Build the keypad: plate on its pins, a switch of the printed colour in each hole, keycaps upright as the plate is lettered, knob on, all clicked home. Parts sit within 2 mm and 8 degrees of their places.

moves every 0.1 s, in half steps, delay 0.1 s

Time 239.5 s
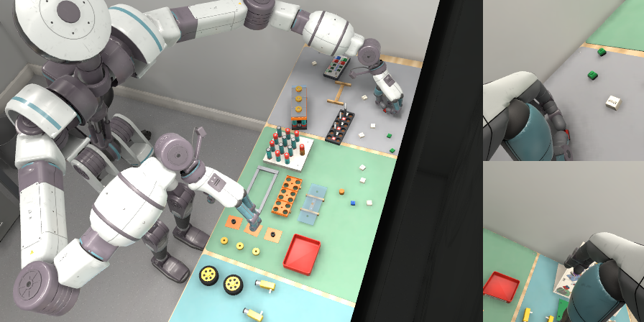C555 R454789408499600500585500448119t521486652i530630654m506630655e347768350 L588889565500600500428501569000t524453633i527431635m509446592e470795619

Lt500499499i500501499
Lt501497497i501503497m500500496
Lt501496497
L500502500t501495498i501504498m500500496
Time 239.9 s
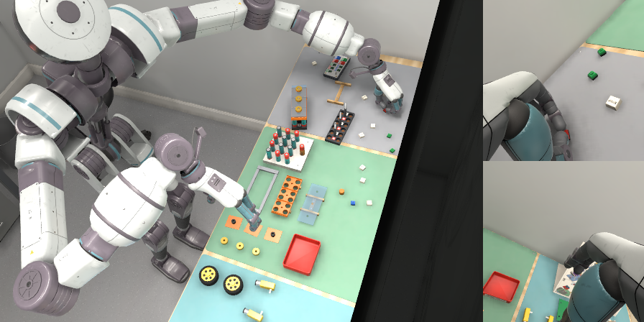C555 R454789408499600500585500448119t521486652i530630654m506630655e347768350 L588889565500600500428500569000t524453633i528431635m509445590e470795619

Lm500500496
Lm500500496
Lm500500496
Lm500500496
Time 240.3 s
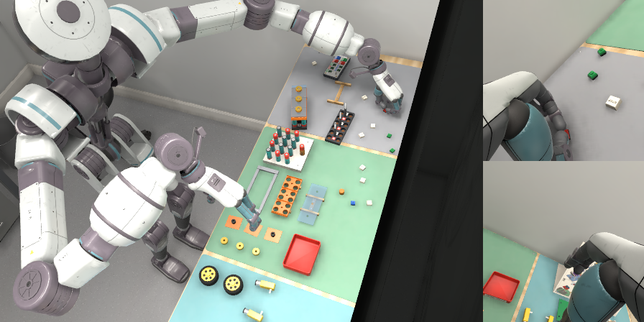C555 R454789408500600500585500448119t521486652i530630654m506630655e347768350 L588889565500600500428501569000t524453633i528431635m509445586e470795619

hold
L500498500m500500496
L500484500
L497464505
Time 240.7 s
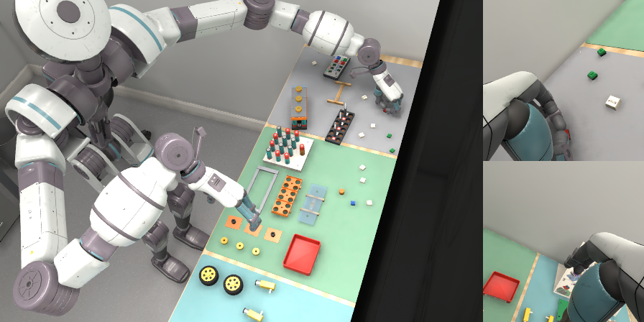C555 R454789408499600500585500448119t521486652i530630654m506630655e347768350 L588889565500600500428500570000t524453633i528431635m509445581e470795619

L482444522500496500500m500499498
L466436544500492500500
L450442567500488500500
L439458580500486500500
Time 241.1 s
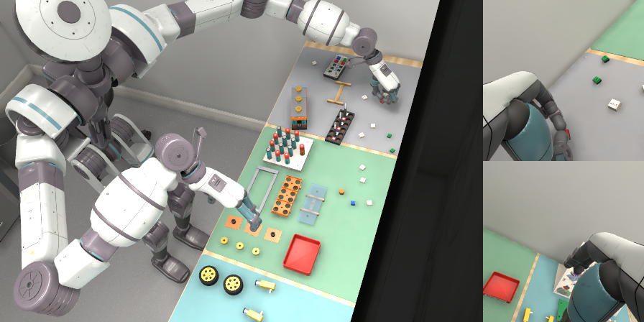C555 R454790408499600500585500448119t521486652i530630654m506630655e347768350 L584879569501600500426500567000t524453633i528431635m509444579e466788627

L430476590500486502500
L430486590498486502500
L430492590498484502500
L430496590498484502500
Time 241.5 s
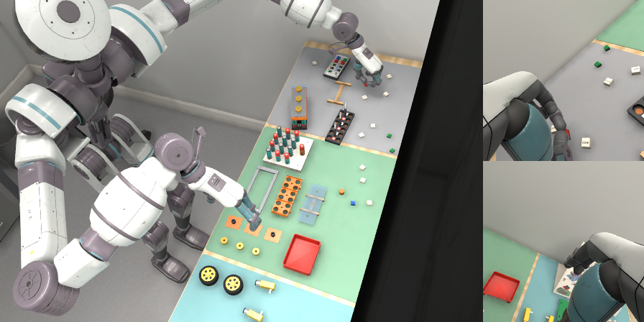C555 R454789409500600500585500448119t521486652i530630654m506630655e347768350 L569873589501600500419500558000t524453633i528431635m509444578e454775644

L431498592498484502500
L431502592500484502500
L431504592500486502500
L432508589500486502500e451446530
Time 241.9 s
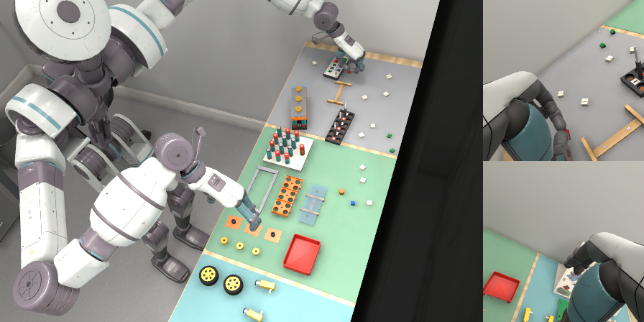C555 R454789408500600500585500448119t521486652i530630654m506630655e347768350 L555872608500600500413500549000t524453633i528431635m509444578e442762655

L437518584498486500500
L443530573498488500500
L461536551
L481536526
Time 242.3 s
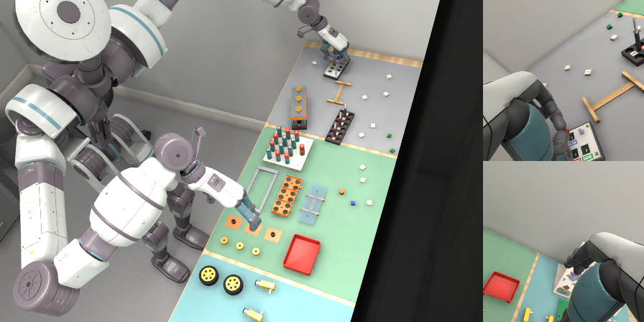C555 R454789408500600500585500448119t521486652i530630654m506630655e347768350 L542877624500600499409500541000t524453634i528431635m509444578e433752660

L495524507
hold
hold
hold
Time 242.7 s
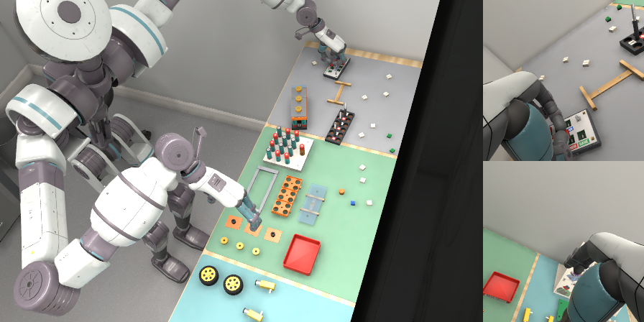C555 R454789408499600500585500448119t521486652i530630654m506630655e347768350 L541881626500600499409500541000t524453634i528431635m509444578e433753660

hold
hold
L502508500
L502514500502502500500
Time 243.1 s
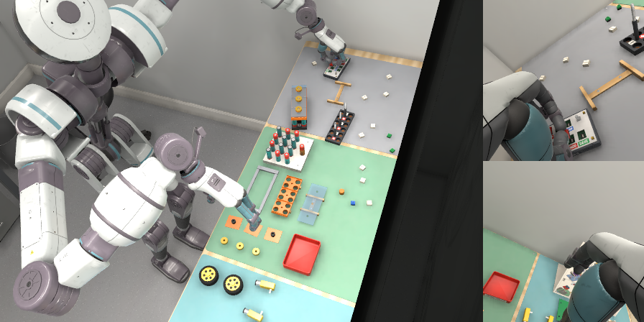C555 R454789408500600500585500448119t521486652i530630654m506630655e347768350 L541880626500600500409500541000t524453634i528431635m509444578e433753660

L502518500
L500518500
L500516500
L500514500
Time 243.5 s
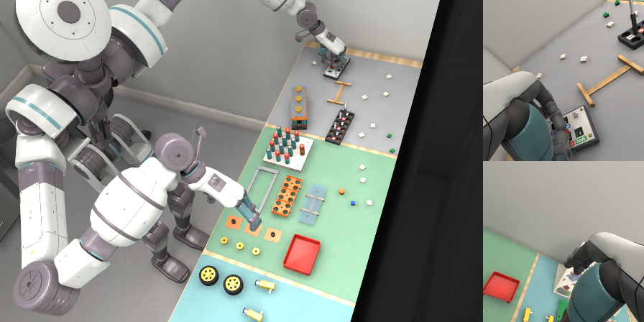C555 R454789408499600500585500448119t521486652i530630654m506630655e347768350 L541884626500600500409500542000t524453634i528431635m509444578e434755659

hold
hold
hold
L500508500t501494497i501506497m500500501
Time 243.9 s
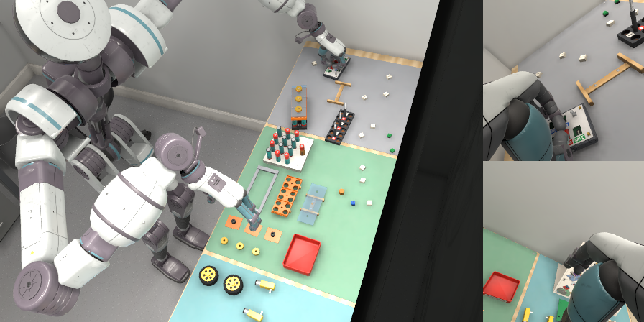C555 R454789408500600500585500448119t521486652i530630654m506630655e347768350 L541885626500600500409500542000t524453633i528431635m509444578e435756659

L500514500t501488494i502511494m500500503
L500522500t502482490i503516490m500500502
L498528500i503517490
L498528500t503482490m500500499
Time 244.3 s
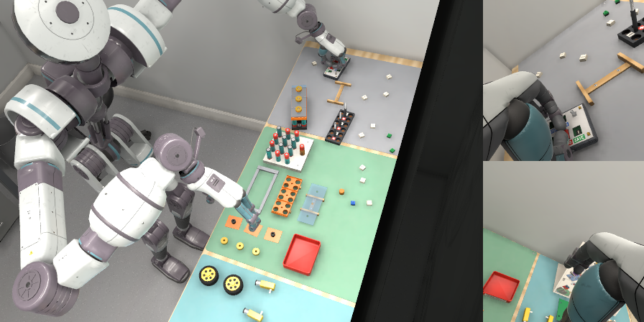C555 R454789408500600500585500448119t521486652i530630654m506630655e347768350 L541886626501600500409501541000t524453633i528431635m509444581e435757659

Lm500500498
hold
hold
L498512500t502486493i502513493
L498502500t501495498i501505498
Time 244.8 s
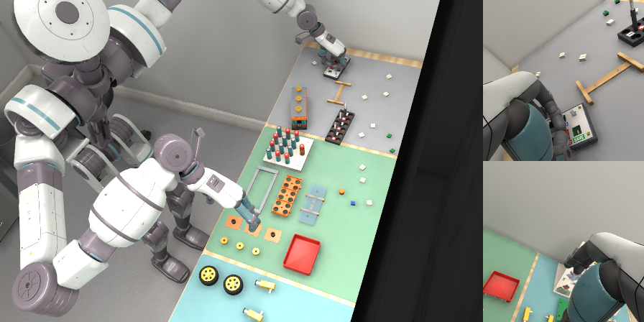C555 R454790408500600500585500448119t521486652i530630654m506630655e347768350 L542886626501600500409501541000t524453633i528431634m509444579e436757659

L500500500t500501500i501500500
L498496500t500500499
L498482500i500499500
L500462498
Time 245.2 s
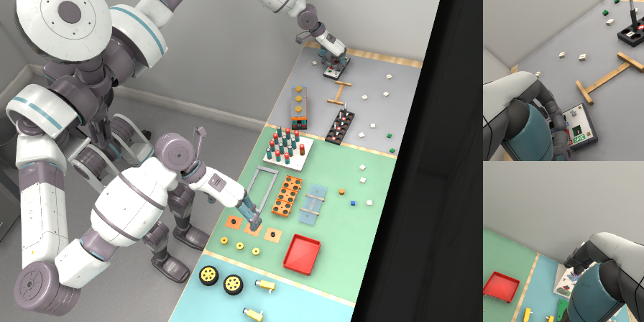C555 R454790408499600500585500448119t521486652i530630654m506630655e347768350 L542886626500600500409500542000t524453633i528432635m509444579e435756659

L500436490t500500501i499499500m500501503
L500418478500498502500t500501501m500500507
L500410459500496502500i499499501m500500507
L500414439500494500500m500500508e484458503
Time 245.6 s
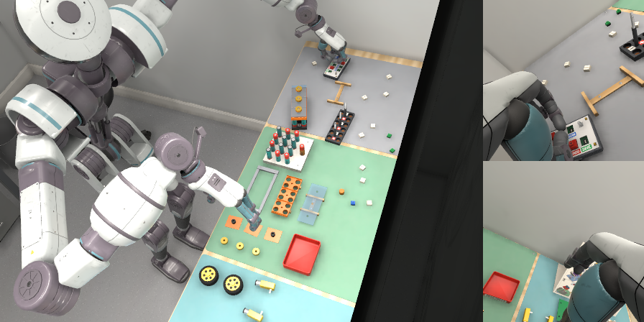C555 R454789409499600500585500448119t521486652i530630654m506630655e347768350 L541874624500600500409500541000t524453633i528430635m509445582e432749660

L501430416500494500500i500499500m500500507
L503446404498492500500i500499500m500501506
L501468396498492502500
L502478391500492500500
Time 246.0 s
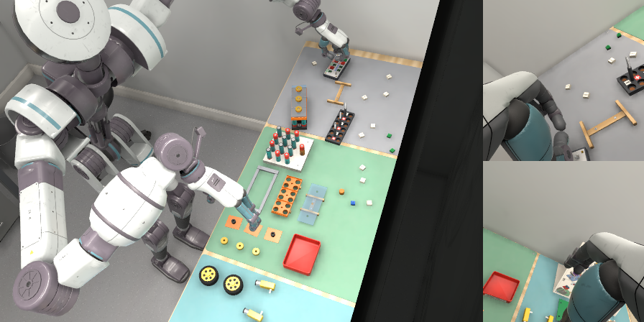C555 R454789408499600500585500448119t521486652i530630654m506630655e347768350 L541859608500600501407500537000t524454633i527429635m509445591e430743660

L502488389500492500500
L502494389500492500500
L502498387500492500500
L500502388500492500500
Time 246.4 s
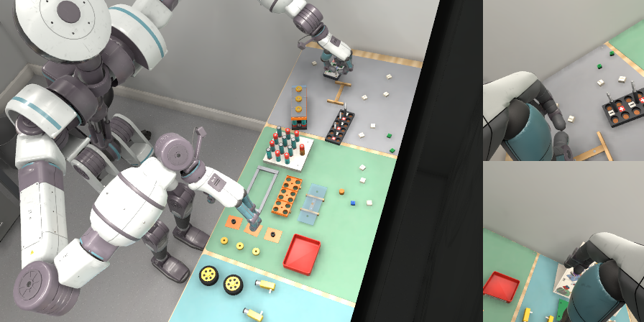C555 R454789408499600500585500448119t521486652i530630654m506630655e347768350 L542855586500600500405499531000t524454633i527429635m509446592e435750658

L500502388500492500500
L502502387500492500500
L502502387500492500500
L502500389500492498500
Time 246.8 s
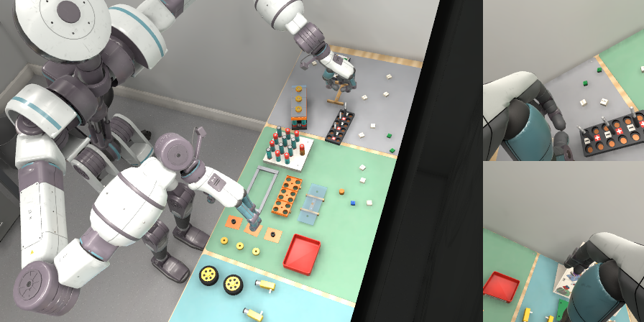C555 R454789408499600500585500448119t521486652i530630654m506630655e347768350 L542855565499600500403499526000t524454633i527429635m509446592e445763653

L502500389500492498500e554566446
L502500387500492500500e555566440
L502500387500492500500
L500504388500492500500
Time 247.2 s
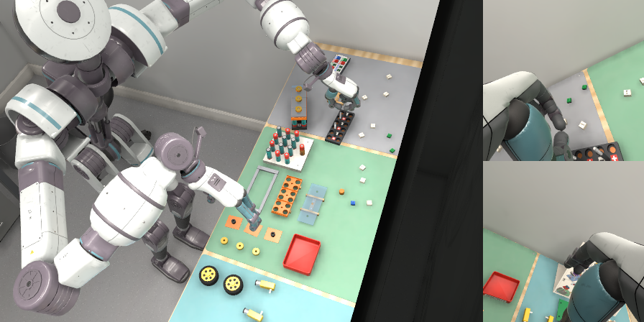C555 R454789409499600500585500448119t521486652i530630654m506630655e347768350 L542855542500600500402500520000t524454633i527429635m509446592e456777642

L502502387500492500500
L500502388500492500500
L502502389502492498500
L502504389502492498500e546550405
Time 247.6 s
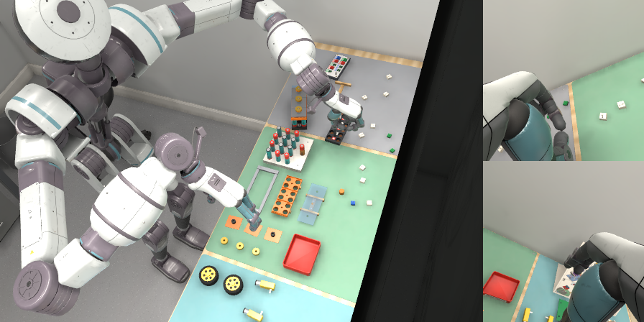C555 R454789408499600500585500448119t521486652i530630654m506630655e347768350 L543855516499600499401499513000t524454633i527429635m509446592e466792626

L502508387500492500500e543544401
L502514389500492500500e539542398
L500526392500492498500
L501538396500492498500
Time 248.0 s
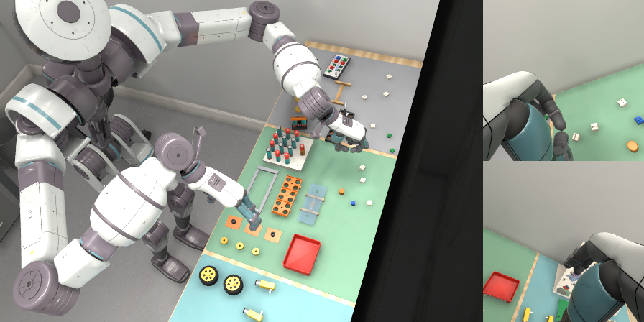C555 R454789408499600500585500448119t521486652i530630654m506630655e347768350 L543856496499600499400499508000t524454633i527429635m509446592e475802605

L501554406500492498500
L500568418500494500500
L500584441500496500500e499540435
L501588463500498498500e493534456
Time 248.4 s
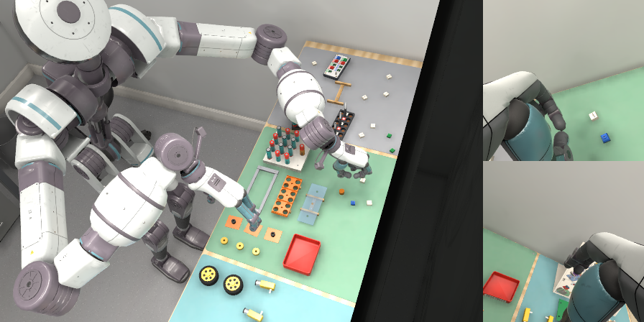C555 R454789408499600500585500448119t521486652i530630654m506630655e347768350 L543867473499600499400499502000t524454633i527429635m509446592e479812585

L501574484500498498500e491528477
L499552494e492520489
L500528502
hold
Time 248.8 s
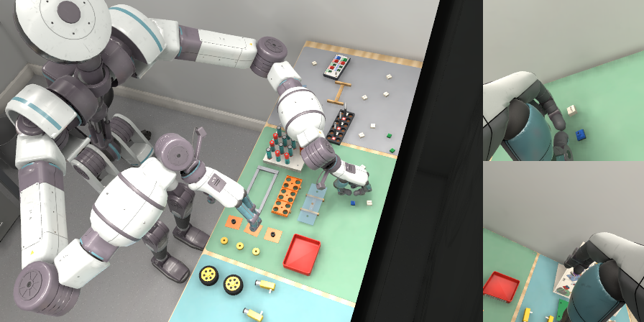C555 R454790408499600500585500448119t521486652i530630654m506630655e347768350 L543882468499600500400499500000t524454633i527429635m509446592e478817578

hold
hold
L503510487
L505522476502498498500
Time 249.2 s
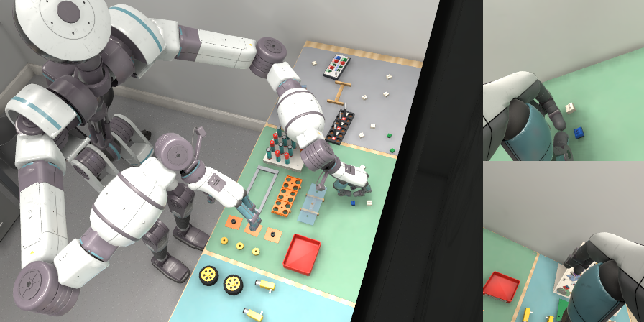C555 R454789408499600500585500448119t521486652i530630654m506630655e347768350 L543883468500600500400500500000t524454633i527429635m509446592e477818578

L503528477
L502526487
hold
hold
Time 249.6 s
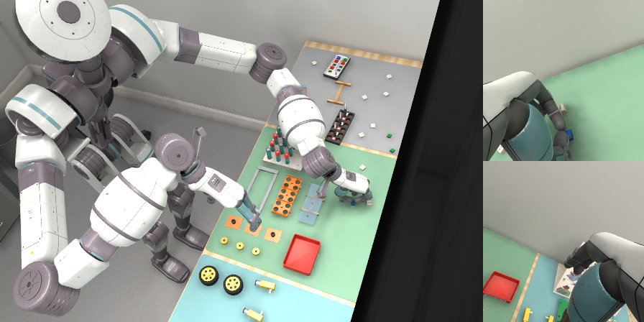C555 R454790408499600500585500448119t521486652i530630654m506630655e347768350 L544888464500600500400500499000t524454633i527429635m509446592e477820573

L500500502t500501500
Lt500499500i500502500
Lt500495500i500505500
hold
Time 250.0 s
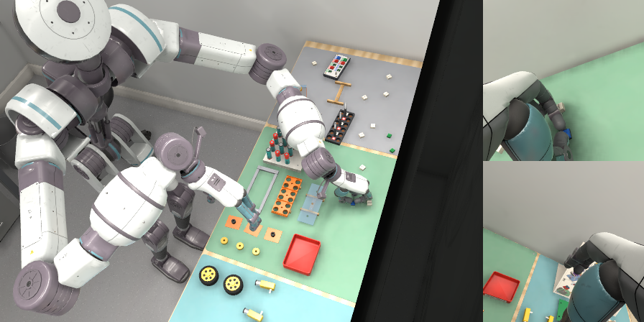C555 R454789409500600500585500448119t521486652i530630654m506630655e347768350 L544889464501600500400501500000t524454633i527429636m509446592e477821573

L500500500t500499499i500501499
Lt501498498i501503497m500500498
Lt501497497m500501496
Lt501497498i501504498
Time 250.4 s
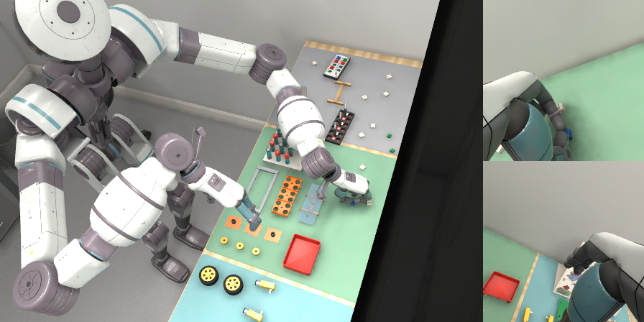C555 R454789408499600500585500448119t521486652i530630654m506630655e347768350 L544888464501600500400501500000t524453633i527431635m509446592e477821573

Lt500496499m500500496
Lt500497499i500503499m500500496
Lt500498500i500502500m500500496
Lm500499497
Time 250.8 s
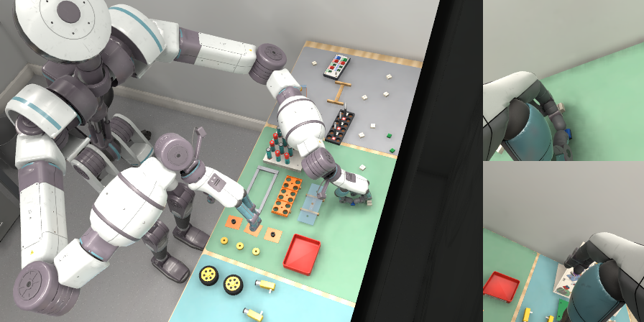C555 R454789408499600500585500448119t521486652i530630654m506630655e347768350 L544888464501600500400501500000t524452633i528432635m509446587e477821573

Lt500498499
Li500501499m500499500
L500498500
L500484500
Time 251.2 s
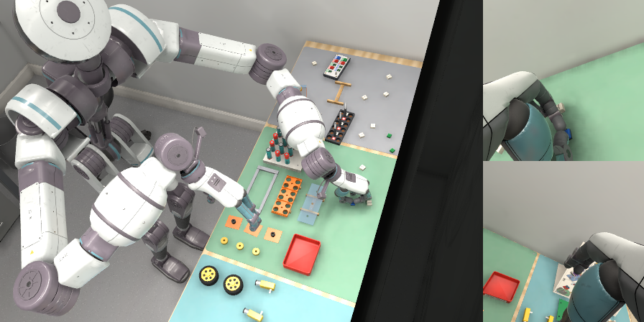C555 R454789408500600500585500448119t521486652i530630654m506630655e347768350 L544888464501600500400501500000t524453634i527432635m509445584e477821573

L500462502
L502432508e513470516
L502414518e516462527
L501404536500504500500e513456546
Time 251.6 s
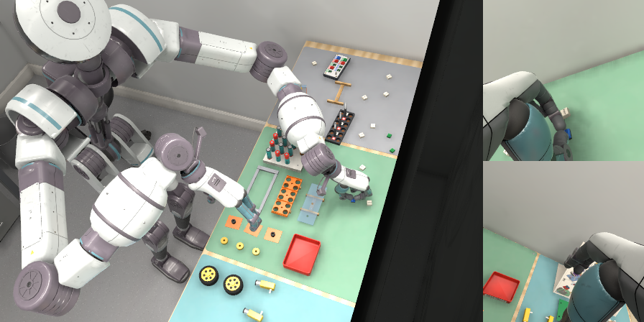C555 R454789408499600500585500448119t521486652i530630654m506630655e347768350 L544881465501600500400501500000t524452633i527431635m509445584e478818575

L501410557500506502500e507456564
L504422579500508502500t500497499i500503499e499454584
L503438595500508502500t500497498m500500499e491454596
L503456607500508502500i501503499m500500498
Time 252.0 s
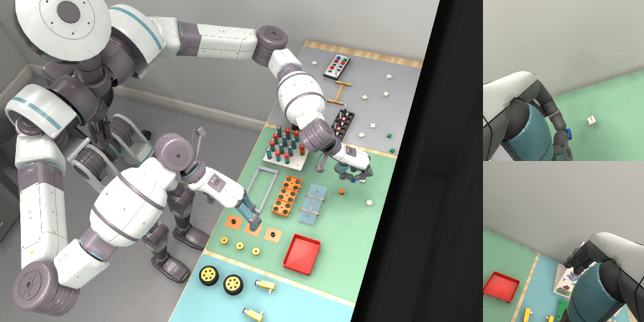C555 R454789408500600500585500448119t521486652i530630654m506630655e347768350 L544863475501600500400501503000t524452633i527431635m509445584e479809587

L504470611500508502500t501496498i501504498m500500497
L505484613500508502500m500500497
L505492613500508502500m500499497
L505496615498508502500t500497499i500503499e459446600
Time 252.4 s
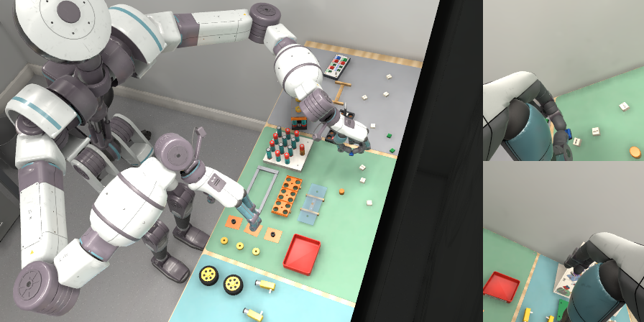C555 R454789408500600500585500448119t521486652i530630654m506630655e347768350 L545856498501600500400501509000t524452633i528432635m509445581e474800609

L505498615498508502500t500498499i500502499m500500501
L505500615500508500500m500501503
L503502614500508500500m500501504
L505500615500508500500
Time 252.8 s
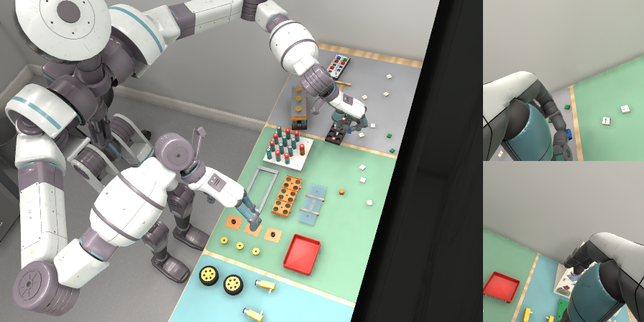C555 R454789408500600500585500448119t521486652i530630654m506630655e347768350 L546855521500600500401500515000t524452633i527432636m509445581e465790629

L505498615498508502500
L505498613498508502500m500500501
L505500613500508500500
L505500615500508500500t501497499
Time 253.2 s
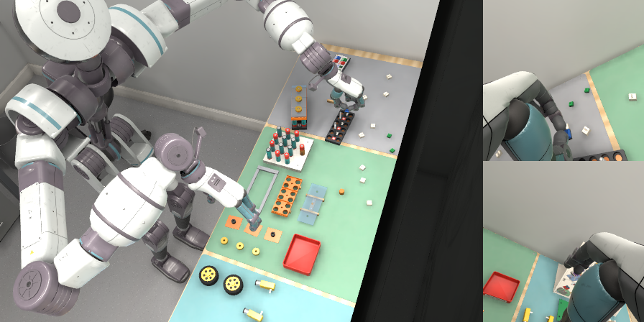C555 R454789408500600500585500448119t521486652i530630654m506630655e347768350 L547855545500600500402500521000t524452633i527432636m509445584e454776644

L505500615500508500500i501503498m500500499
L505498615498508500500t501496498m500499498
L505500613500508502500i501504498m500500497
L505500615500508502500m500500497
